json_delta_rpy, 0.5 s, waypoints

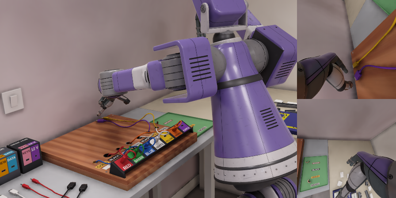R 562 -369 436, -44 18 -88, 83 -29 -47, 96, tips 15 -12 123, 21 106 124, 4 106 125, -13 107 122. L 732 135 93, 40 49 -77, -77 64 1, 16, tips 15 -25 124, 15 -69 126, 6 -43 74, -10 -40 66. Base. Camera -771 824 645, 80 -52 -29, -55 -83 -5

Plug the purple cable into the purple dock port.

{"right": {"position": {"x": -0.5, "y": 0.5, "z": 0.1}, "thumb": {"thumb_x": 0.0, "thumb_y": 0.1, "thumb_z": 0.0}}, "left": {"position": {"x": 3.3, "y": 0.5, "z": -40.4}, "rotation": {"roll": 0.3, "pitch": -0.7, "yaw": -0.1}, "thumb": {"thumb_x": 0.1, "thumb_y": 0.0, "thumb_z": 0.0}, "index": {"index_x": -0.1, "index_y": 0.0, "index_z": 0.0}, "middle": {"middle_x": -0.1, "middle_y": 0.0, "middle_z": 0.1}, "ring": {"ring_x": 0.0, "ring_y": 0.0, "ring_z": 0.1}}}
